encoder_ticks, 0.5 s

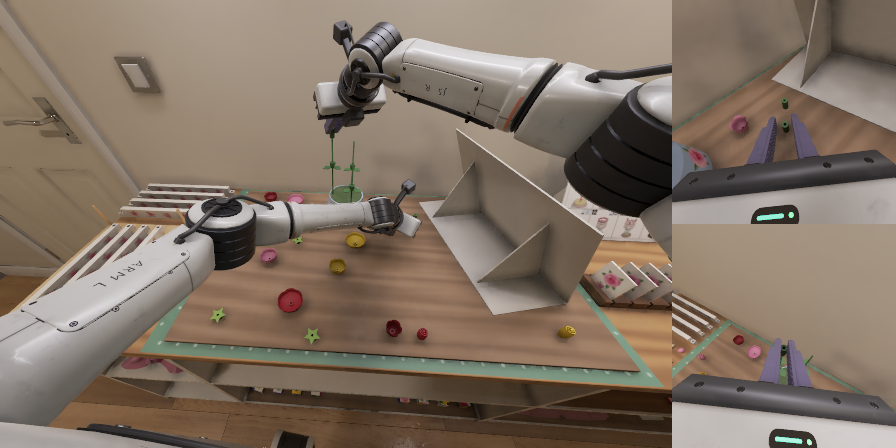R joints 103 -2 -94 51 -101 50 33, 721 108 304, 68 36 -64, 47 -88 0, 11. L joints 75 -3 -100 51 -133 32 49, 690 -130 37, 65 -41 -64, -53 -85 0, 27. Torso joints 307. Base. Camera 151 12 520, 71 11 -69, 15 -99 0
3224,2029,973,2632,893,2619,2427,11,2903,2011,910,2629,532,2408,2608,27,307,0,0,2048

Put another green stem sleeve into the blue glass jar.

3188,2040,945,2666,849,2582,2475,7,2903,2014,911,2637,524,2412,2617,7,307,0,0,2048
